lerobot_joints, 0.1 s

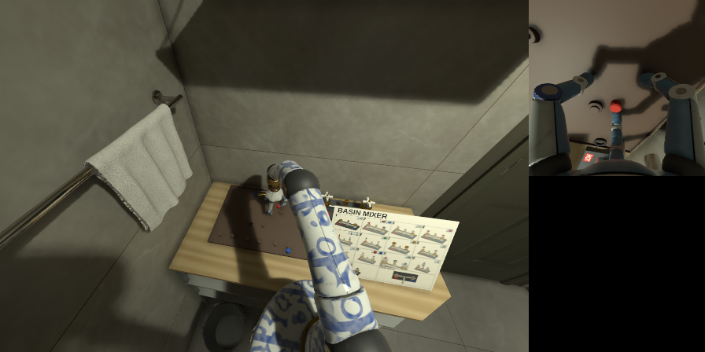R joints -24 66 -3 67 4 47 28, 600 222 23, 0 0 -100, 99 -14 0, 76, tips 0 -45 147, 39 23 147, -41 24 147. Torso joints 526. Base. Camera 20 165 833, 70 13 -71, 18 -98 0
{"j1.pos": -23.9, "j2.pos": 66.2, "j3.pos": -3.0, "j4.pos": 66.8, "j5.pos": 3.8, "j6.pos": 47.1, "j7.pos": 28.3, "grip.pos": 53, "thumb_x.pos": 0.0, "thumb_y.pos": -45.5, "thumb_z.pos": 146.9, "index_x.pos": 38.6, "index_y.pos": 23.2, "index_z.pos": 146.8, "middle_x.pos": -40.9, "middle_y.pos": 23.6, "middle_z.pos": 146.6, "t1.pos": 525.6, "forward.pos": 0.0, "left.pos": 0.0, "turn_left.pos": 0.0}

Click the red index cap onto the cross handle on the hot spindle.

{"j1.pos": -24.5, "j2.pos": 66.4, "j3.pos": -2.8, "j4.pos": 66.5, "j5.pos": 4.0, "j6.pos": 47.3, "j7.pos": 28.8, "grip.pos": 52, "thumb_x.pos": 0.0, "thumb_y.pos": -45.1, "thumb_z.pos": 146.9, "index_x.pos": 39.4, "index_y.pos": 22.6, "index_z.pos": 147.0, "middle_x.pos": -38.9, "middle_y.pos": 22.2, "middle_z.pos": 146.1, "t1.pos": 525.6, "forward.pos": 0.0, "left.pos": 0.1, "turn_left.pos": 0.0}
